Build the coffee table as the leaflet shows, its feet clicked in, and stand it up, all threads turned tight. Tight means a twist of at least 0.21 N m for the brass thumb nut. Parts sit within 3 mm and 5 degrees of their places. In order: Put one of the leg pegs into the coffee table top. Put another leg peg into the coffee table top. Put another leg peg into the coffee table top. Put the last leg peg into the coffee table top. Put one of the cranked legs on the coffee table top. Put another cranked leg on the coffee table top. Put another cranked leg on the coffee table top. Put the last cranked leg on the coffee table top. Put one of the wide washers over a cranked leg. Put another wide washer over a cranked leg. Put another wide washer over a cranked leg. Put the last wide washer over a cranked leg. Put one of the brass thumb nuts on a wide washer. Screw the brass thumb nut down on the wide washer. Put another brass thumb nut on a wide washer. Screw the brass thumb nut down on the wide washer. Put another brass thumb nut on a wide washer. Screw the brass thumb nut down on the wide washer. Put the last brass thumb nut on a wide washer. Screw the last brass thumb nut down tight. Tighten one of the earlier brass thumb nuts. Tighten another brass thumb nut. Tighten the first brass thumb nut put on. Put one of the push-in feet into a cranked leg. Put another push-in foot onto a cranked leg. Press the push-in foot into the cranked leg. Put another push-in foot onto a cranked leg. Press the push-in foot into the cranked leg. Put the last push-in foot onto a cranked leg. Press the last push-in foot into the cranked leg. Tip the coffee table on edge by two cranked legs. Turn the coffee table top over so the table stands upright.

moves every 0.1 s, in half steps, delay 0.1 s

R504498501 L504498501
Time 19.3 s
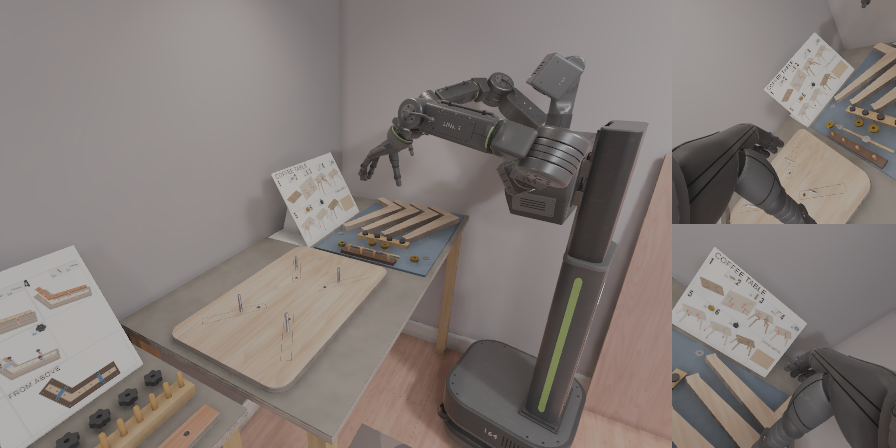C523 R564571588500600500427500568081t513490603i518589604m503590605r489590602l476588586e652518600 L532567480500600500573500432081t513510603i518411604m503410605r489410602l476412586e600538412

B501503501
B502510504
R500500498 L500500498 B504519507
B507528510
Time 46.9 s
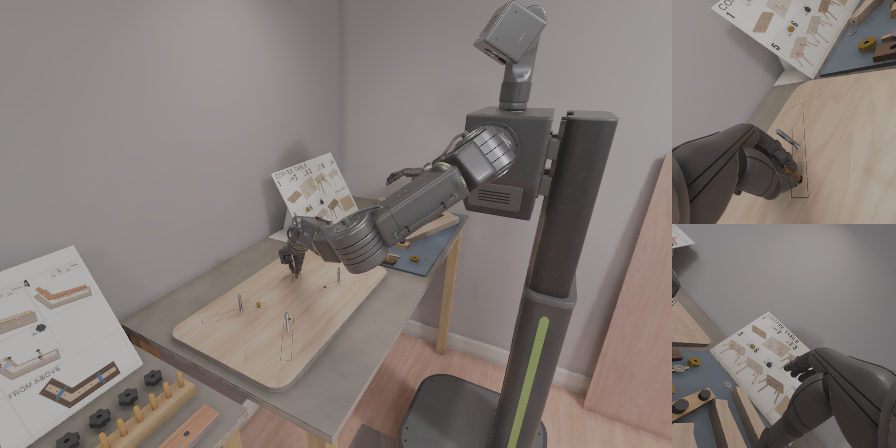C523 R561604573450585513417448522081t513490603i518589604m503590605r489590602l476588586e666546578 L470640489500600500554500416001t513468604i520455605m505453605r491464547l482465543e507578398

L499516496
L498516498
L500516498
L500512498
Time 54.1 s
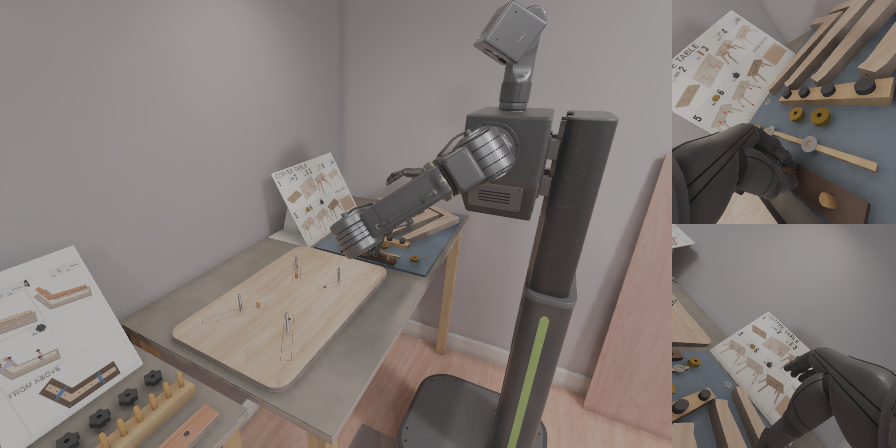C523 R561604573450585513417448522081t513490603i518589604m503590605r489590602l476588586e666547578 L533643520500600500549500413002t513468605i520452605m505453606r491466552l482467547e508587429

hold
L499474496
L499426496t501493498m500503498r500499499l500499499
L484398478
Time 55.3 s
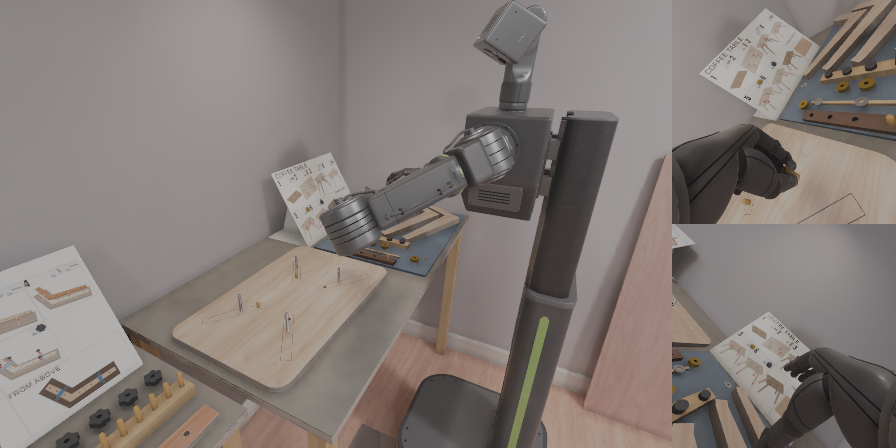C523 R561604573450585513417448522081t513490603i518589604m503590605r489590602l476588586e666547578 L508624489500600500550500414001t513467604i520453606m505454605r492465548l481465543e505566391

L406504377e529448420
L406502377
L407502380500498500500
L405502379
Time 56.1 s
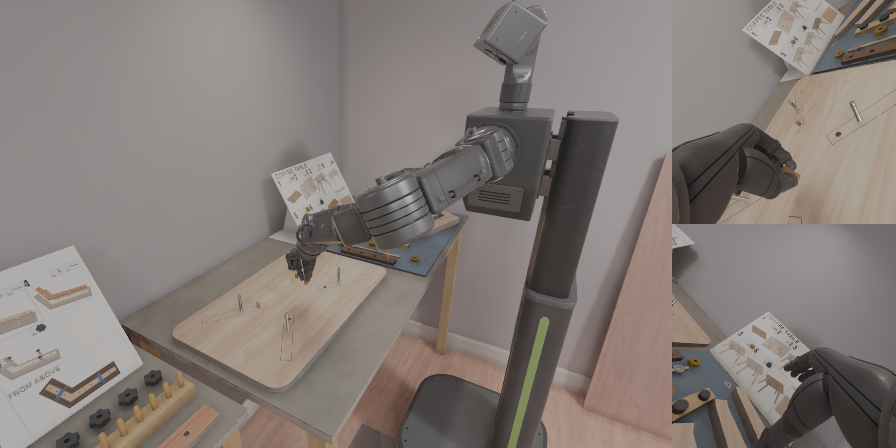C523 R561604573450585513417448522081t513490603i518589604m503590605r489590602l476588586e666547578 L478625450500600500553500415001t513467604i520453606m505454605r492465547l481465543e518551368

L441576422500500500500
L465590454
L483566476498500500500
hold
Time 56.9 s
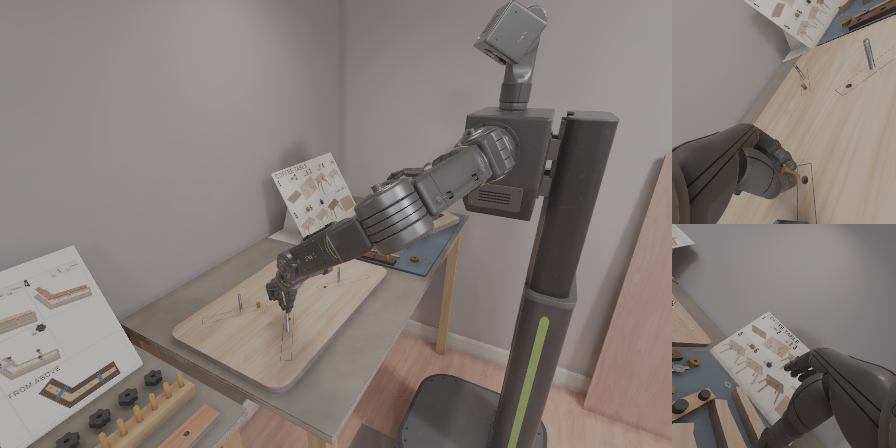C523 R562604573450585513417448522081t513490603i518589604m503590605r489590602l476588586e666547578 L468637438500600499554499416001t513467604i520453606m505453605r492464547l481465543e518554368

hold
L495504495t499492497
hold
hold
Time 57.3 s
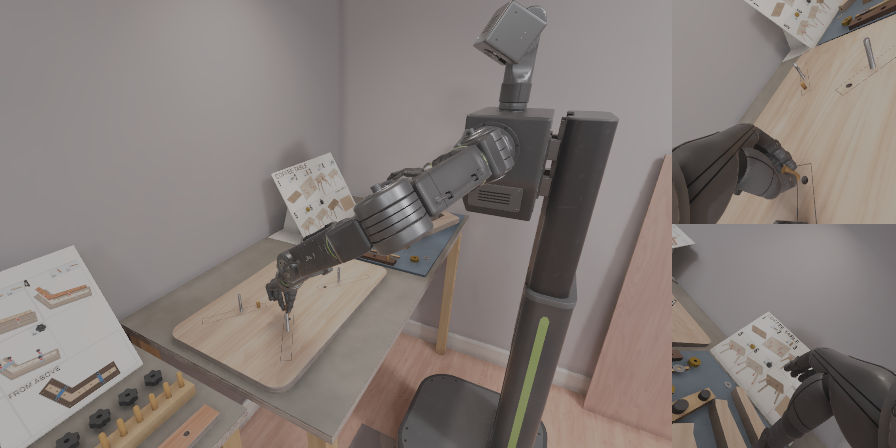C523 R561604573450585513417448522081t513490603i518589604m503590605r489590602l476588586e666547578 L468638438500600499554499416001t512467604i520453606m505453605r492464547l481465543e517554369

hold
L495504495
L495508493
L495512493502500498500
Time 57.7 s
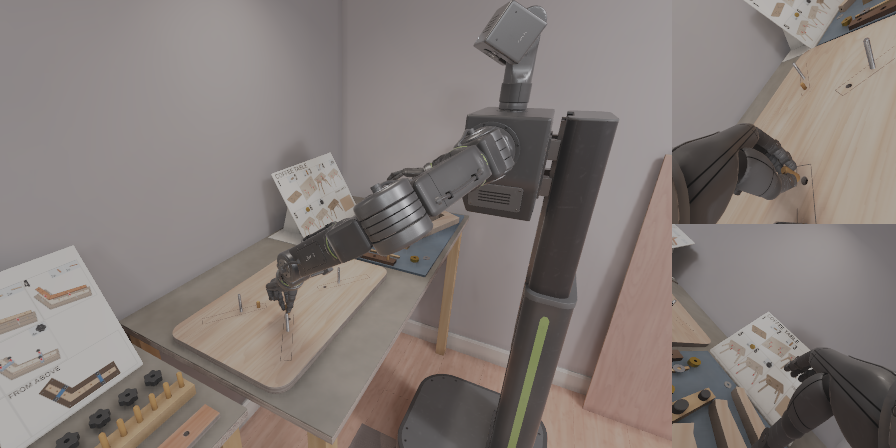C523 R561604573450585513417448522081t513490603i518589604m503590605r489590602l476588586e666547578 L468638438500600499554499416001t512467604i520453606m505453605r492464547l481465543e517554369

L496516491
L496518491
L495518493502502498500
L495518493
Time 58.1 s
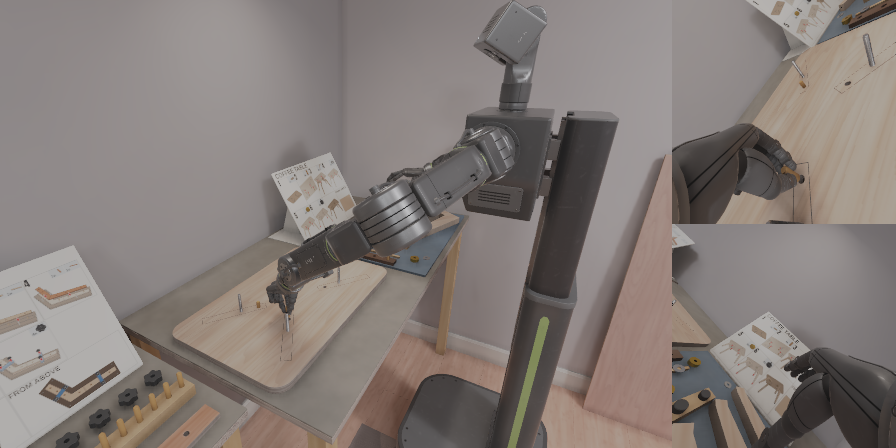C523 R561604573450585513417448522081t513490603i518589604m503590605r489590602l476588586e666547578 L468640438500600500554500416001t512467604i520453606m505453605r492464547l481465543e517554369

L493518492
L492518490
L492518490
L492518490
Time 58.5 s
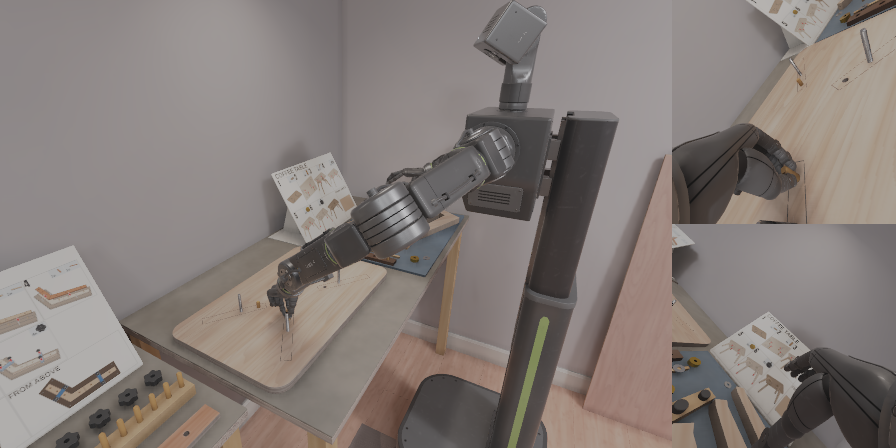C523 R561604573450585513417448522081t513490603i518589604m503590605r489590602l476588586e666547578 L469642438500600500554500416001t512467604i520453606m505453605r492464547l481465543e516556370

L494516490
hold
hold
L491504492
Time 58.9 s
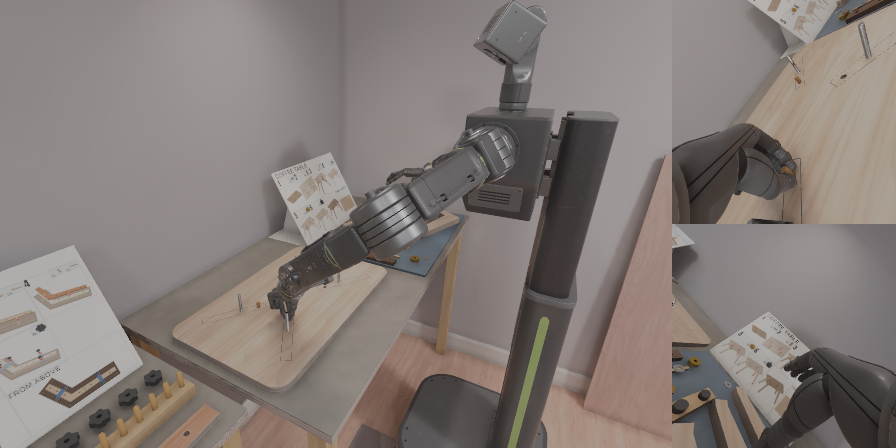C523 R561604573450585513417448522081t513490603i518589604m503590605r489590602l476588586e666547578 L469644438500600500554500416001t512467604i520453606m505453605r492464547l481465543e516557371

Lt501492497i499507497
hold
Lt501495498i499504498m500503499
Lt500498500i499500500m500501500
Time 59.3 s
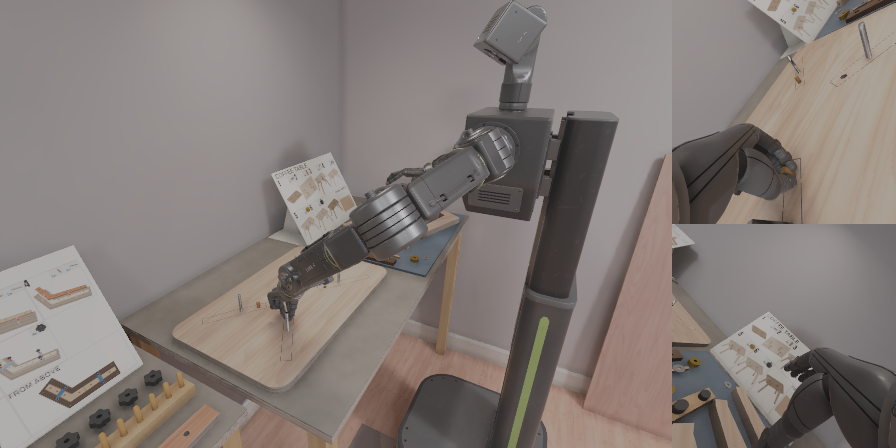C523 R561604573450585513417448522081t513490603i518589604m503590605r489590602l476588586e666547578 L469644438500600500554500416001t512467604i520454605m505453605r492464547l481465543e516557371

Lt500501500i500498501m500499500
Lt500501500i500498501m500498500
Lt500502500i500497500m500497500
Lt500502500i500497500m500497500
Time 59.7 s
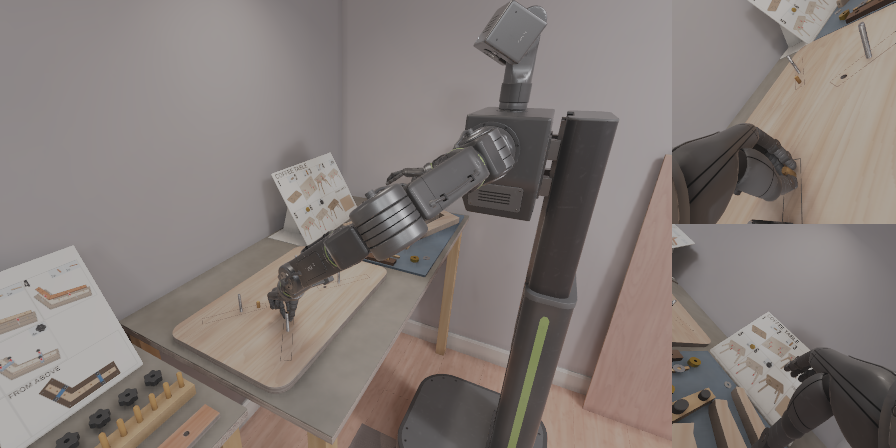C523 R561604573450585513417448522081t513490603i518589604m503590605r489590602l476588586e666547578 L469644438500600500554500416006t512469604i520451606m505451605r492464547l481465543e516557371

Lt500506500i500493500m500494500r500500501l500500501
Li500495500r500501504l500501503
Lr500503504l501503504
Lt501502500r500502505l501501503
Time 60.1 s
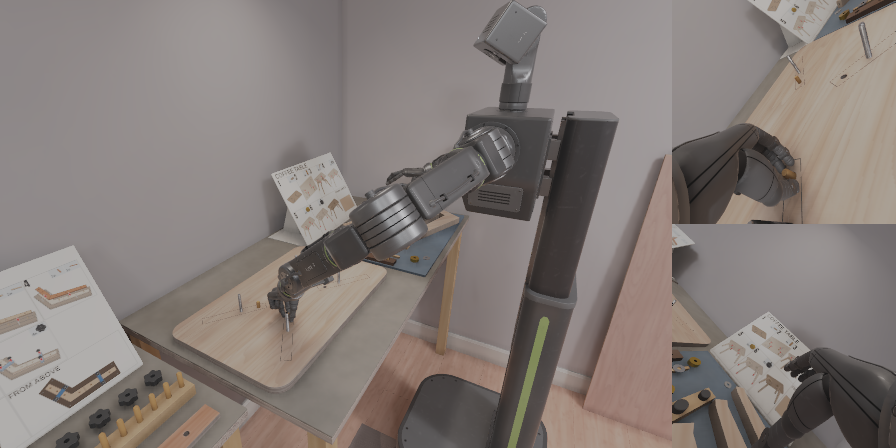C523 R561604573450585513417448522081t513490603i518589604m503590605r489590602l476588586e666547578 L469644438500600500554500416016t512474604i520446606m505446605r492465549l481466544e516557371

L492500490r500500503l501502503
L494484490r500500503
L493462492l500501502
L495438493r500500502
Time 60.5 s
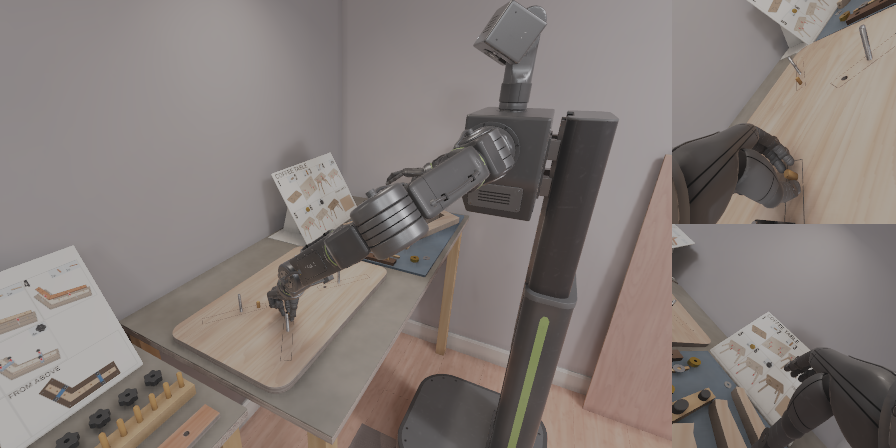C523 R561604573450585513417448522081t513490603i518589604m503590605r489590602l476588586e666547578 L469642438500600500554500416017t513475604i520445606m505445605r492466553l482468548e516556370

L501422504499500496500r500500502
L522422542491496486500l500499501
L542432581483490474500e466492534
L558446611476486468500e441504565
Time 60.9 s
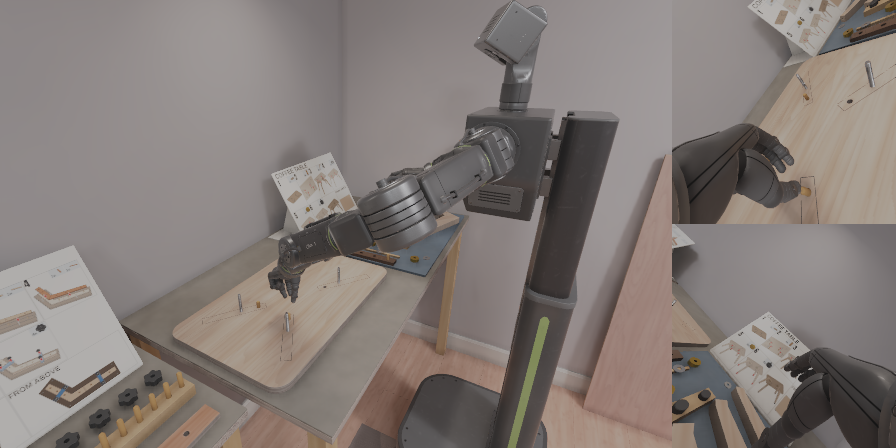C523 R562604573450585513417448522081t513490603i518589604m503590605r489590602l476588586e666547578 L471629442504600497555495417018t513475604i520445606m505445605r492466556l482468549e518552367

L565458625475484466500e424512594
L575466629474484468500
L579468627478486471500
L586470625481490475500
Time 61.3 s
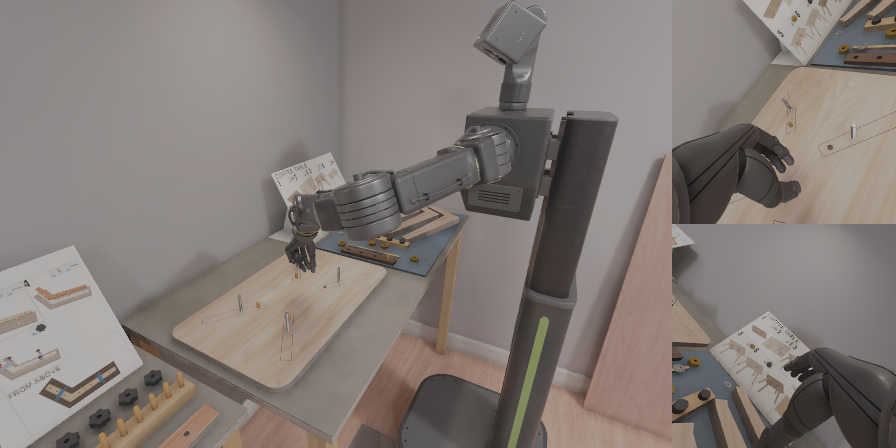C523 R561604573450585513417448522081t513490603i518589604m503590605r489590602l476588586e666547578 L485621466526595483559470425018t513475604i520445606m505445605r492466556l482467550e506554383

L590474622484492478500
L597478619489494485500e448514644
L602480616494496490500e455496650
L607486611501500496500e465488652
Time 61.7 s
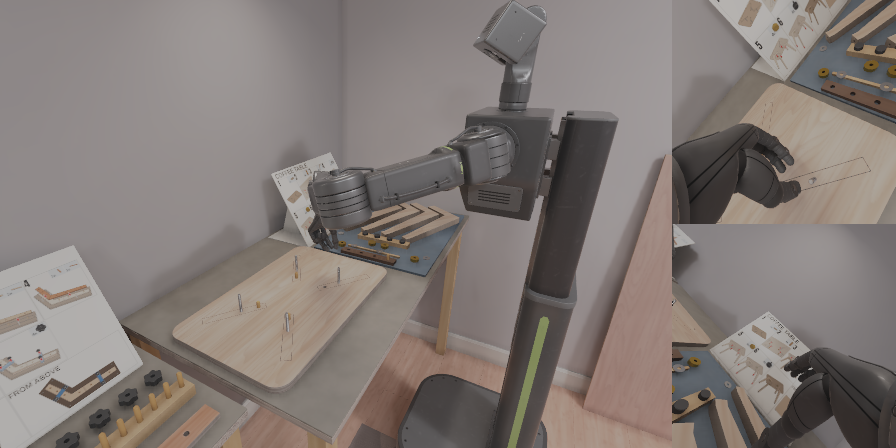C523 R561604573450585513417448522081t513490603i518589604m503590605r489590602l476588586e666547578 L502616488536590476559458431018t513475604i520445606m505445605r492466556l482467550e498556402

L613494604505504503500e473478652
L621506596512510511500e486490650
L625522584518514520500e499510647
L630542569528520531500e513538640
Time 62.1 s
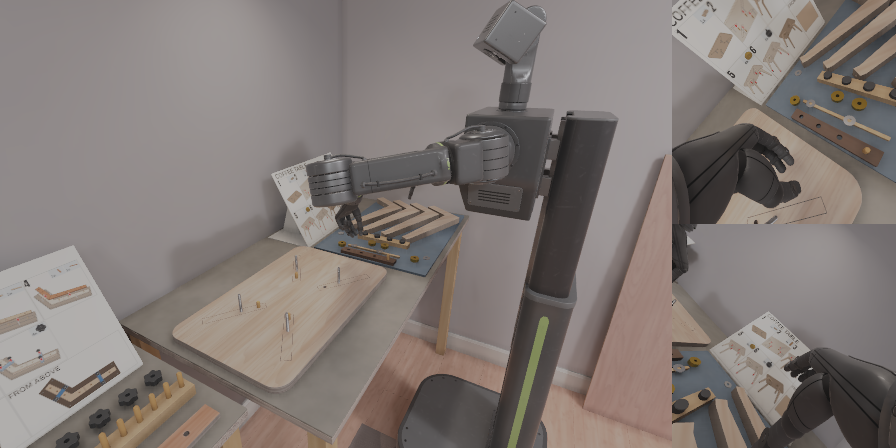C523 R561604573450585513417448522081t513490603i518589604m503590605r489590602l476588586e666547578 L519616504532592478558463427018t513475604i520445606m505445605r492466556l482467550e495554417

L629558555535522538500e523546640
L617574537537524539500e533554632
L595578525533522536500e539562613
L561574511524516523500e538562582
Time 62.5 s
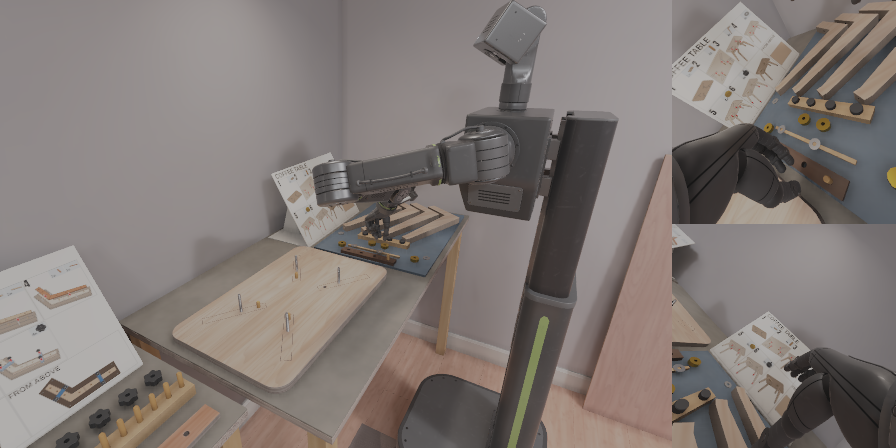C523 R562604573450585513417448522081t513490603i518589604m503590605r489590602l476588586e666547578 L541628514506600495552493415018t513475604i520445606m505445605r492466556l482467550e498563438

L532558503514508513500e531550558
L509538498
hold
hold
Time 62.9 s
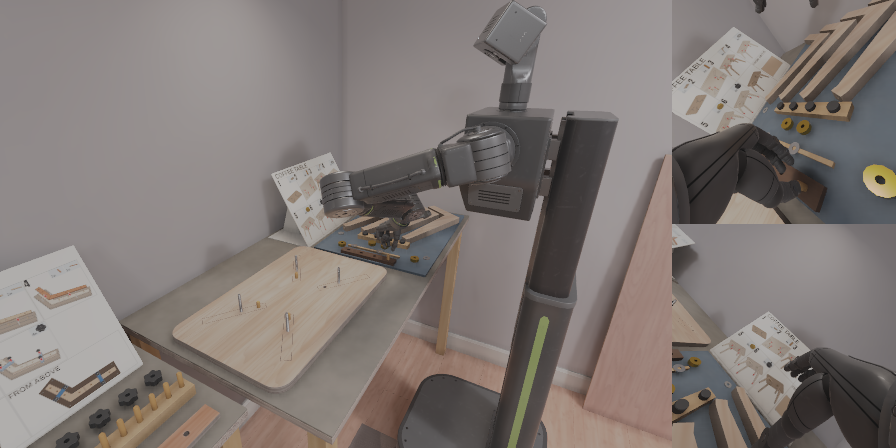C523 R561604573450585513417448522081t513490603i518589604m503590605r489590602l476588586e666547578 L545635515500600501549500413018t513475604i520445606m505445605r492466556l482467550e501568441

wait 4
L499502496
L497502493
hold
hold
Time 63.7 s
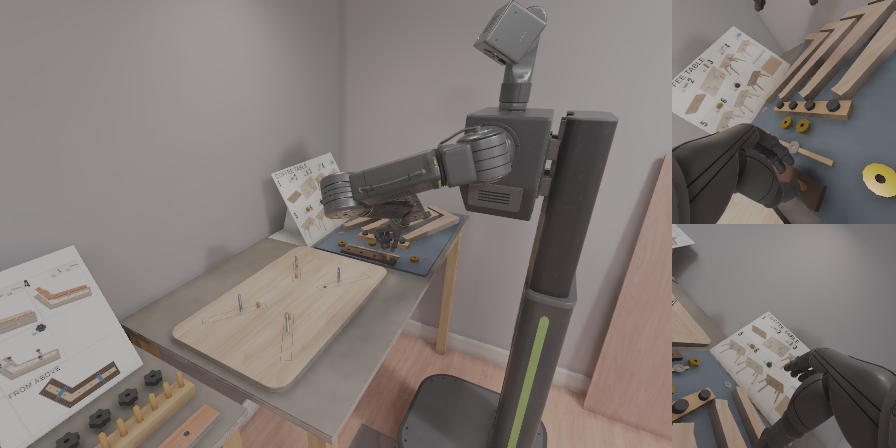C523 R561604573450585513417448522081t513490603i518589604m503590605r489590602l476588586e666547578 L545635515500600501549500413018t513475604i520445606m505445605r492466556l482467550e501569441

hold
L498504498
L497516493
L494530490
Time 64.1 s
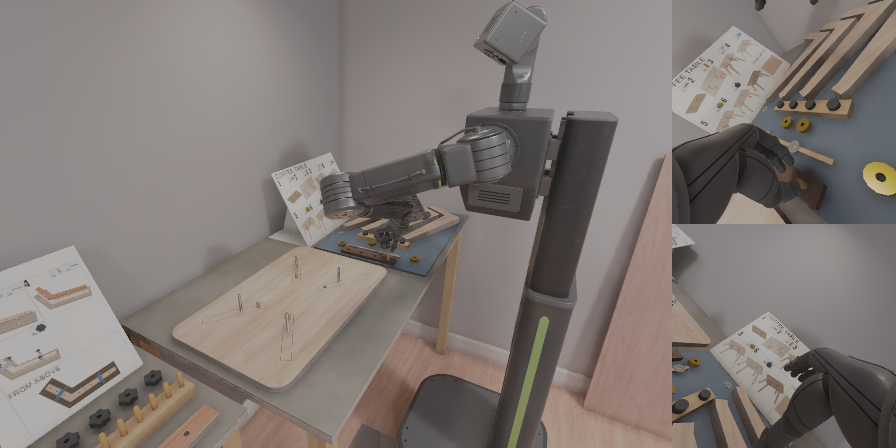C523 R561604573450585513417448522081t513490603i518589604m503590605r489590602l476588586e666547578 L545636515500600501549500413018t513475604i520445606m505445605r492466556l482467550e501569440

L494540490
L495542493
L497532495
L499518496
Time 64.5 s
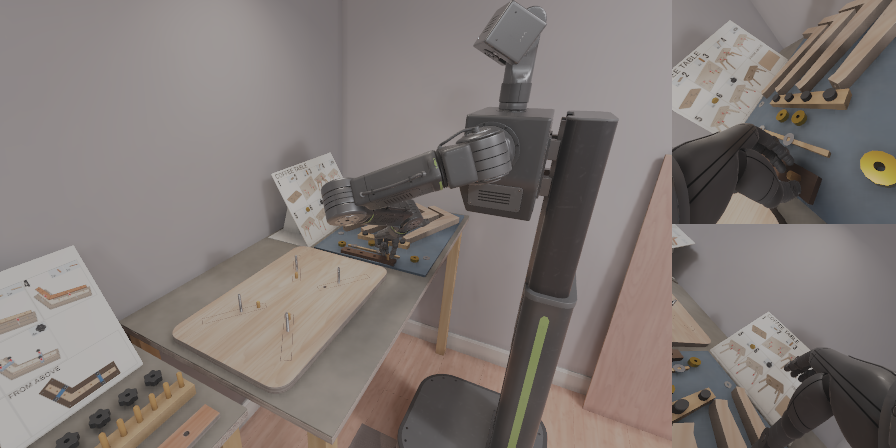C523 R561604573450585513417448522081t513490603i518589604m503590605r489590602l476588586e666547578 L544642514500600501549500413018t513475604i520445606m505445605r492466556l482467550e502572439

hold
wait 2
Lt500495500i500507500m501505500
hold
Lt500495500i500507500m500506500
